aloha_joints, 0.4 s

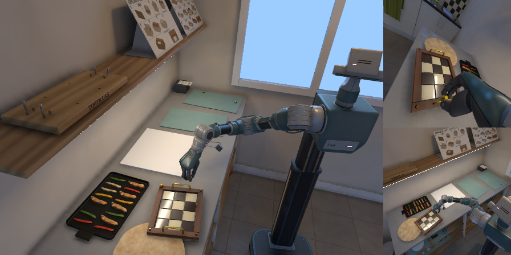R joints -49 28 75 108 63 -69 -9, 150 -620 123, 0 0 -100, 81 -58 0, 10, tips 15 34 125, 24 59 126, 6 59 125, -10 42 56, -22 42 51. Torso joints 797. Base. Camera 1110 -559 1009, -84 -6 -53, -9 100 3
[-0.864, 0.480, 1.308, 1.892, 1.097, -1.199, -0.149, 0.10, 0.015, 0.034, 0.125, 0.024, 0.059, 0.126, 0.006, 0.059, 0.125, -0.010, 0.042, 0.056, -0.022, 0.042, 0.051, 0.797, 0.000, 0.000, 0.000]

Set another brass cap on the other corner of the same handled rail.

[-0.863, 0.480, 1.308, 1.891, 1.098, -1.198, -0.150, 0.00, 0.016, 0.045, 0.122, 0.023, 0.052, 0.124, 0.006, 0.054, 0.123, -0.011, 0.042, 0.057, -0.021, 0.041, 0.051, 0.797, 0.004, 0.001, 0.008]
